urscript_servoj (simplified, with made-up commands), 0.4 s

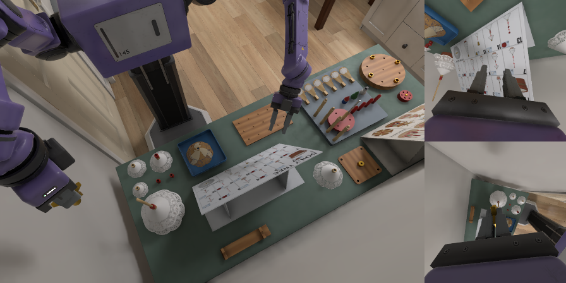R joints 143 -2 15 42 24 -122 -66, 600 -205 588, 9 -17 -98, -88 -47 0, 10. L joints 35 91 120 113 -65 -30 -28, 498 339 191, 53 -46 -71, 65 76 0, 36. Torso joints 816. Camera 768 14 973, -38 10 -92, 39 92 -6
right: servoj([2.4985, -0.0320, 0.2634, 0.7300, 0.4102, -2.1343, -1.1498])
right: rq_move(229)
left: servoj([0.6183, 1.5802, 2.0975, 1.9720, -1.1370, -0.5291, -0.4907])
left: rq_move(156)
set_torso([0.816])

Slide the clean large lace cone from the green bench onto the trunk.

right: servoj([2.4965, -0.0325, 0.2634, 0.7268, 0.4112, -2.1365, -1.1489])
right: rq_move(255)
left: servoj([0.6909, 1.4837, 2.0766, 1.7354, -1.3717, -0.5163, -0.1441])
